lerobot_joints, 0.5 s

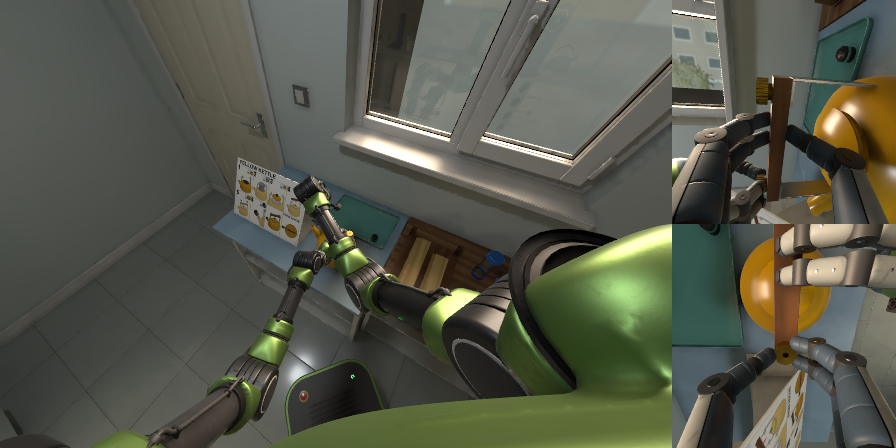R joints -12 29 79 -32 -83 -128, 670 -152 202, -1 -1 -100, -73 68 0, 15, tips 0 -17 145, 12 15 146, -12 15 146. L joints -35 13 77 13 -49 -19, 597 -202 170, 65 -75 -14, -9 10 -99, 11, tips 0 8 141, 12 -20 146, -12 -20 146. Torso joints 707. Base. Head -18 52. Camera 102 -23 926, 58 -19 -79, -31 -95 0
{"right_j1.pos": -12.4, "right_j2.pos": 28.9, "right_j3.pos": 78.5, "right_j4.pos": -32.5, "right_j5.pos": -83.5, "right_j6.pos": -128.3, "right_grip.pos": 12, "right_thumb_x.pos": 0.0, "right_thumb_y.pos": -16.7, "right_thumb_z.pos": 144.5, "right_index_x.pos": 11.5, "right_index_y.pos": 15.2, "right_index_z.pos": 146.2, "right_middle_x.pos": -11.5, "right_middle_y.pos": 15.1, "right_middle_z.pos": 146.4, "left_j1.pos": -34.8, "left_j2.pos": 12.5, "left_j3.pos": 76.9, "left_j4.pos": 12.7, "left_j5.pos": -48.8, "left_j6.pos": -19.2, "left_grip.pos": 9, "left_thumb_x.pos": 0.0, "left_thumb_y.pos": 7.8, "left_thumb_z.pos": 140.5, "left_index_x.pos": 11.5, "left_index_y.pos": -20.3, "left_index_z.pos": 145.9, "left_middle_x.pos": -11.5, "left_middle_y.pos": -20.3, "left_middle_z.pos": 146.0, "t1.pos": 707.2, "forward.pos": 0.0, "left.pos": 0.0, "turn_left.pos": 0.0, "pan.pos": -18.1, "tilt.pos": 52.5}

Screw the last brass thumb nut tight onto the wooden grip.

{"right_j1.pos": -13.3, "right_j2.pos": 32.2, "right_j3.pos": 72.9, "right_j4.pos": -38.7, "right_j5.pos": -92.1, "right_j6.pos": -112.0, "right_grip.pos": 14, "right_thumb_x.pos": 0.0, "right_thumb_y.pos": -18.6, "right_thumb_z.pos": 144.7, "right_index_x.pos": 11.5, "right_index_y.pos": 16.7, "right_index_z.pos": 146.1, "right_middle_x.pos": -11.5, "right_middle_y.pos": 17.0, "right_middle_z.pos": 146.0, "left_j1.pos": -34.8, "left_j2.pos": 12.6, "left_j3.pos": 75.9, "left_j4.pos": 12.5, "left_j5.pos": -49.4, "left_j6.pos": -19.1, "left_grip.pos": 0, "left_thumb_x.pos": 0.0, "left_thumb_y.pos": -6.8, "left_thumb_z.pos": 131.9, "left_index_x.pos": 11.5, "left_index_y.pos": 2.2, "left_index_z.pos": 137.6, "left_middle_x.pos": -11.5, "left_middle_y.pos": 3.7, "left_middle_z.pos": 136.4, "t1.pos": 706.6, "forward.pos": -0.1, "left.pos": -0.1, "turn_left.pos": 0.0, "pan.pos": -18.2, "tilt.pos": 52.5}
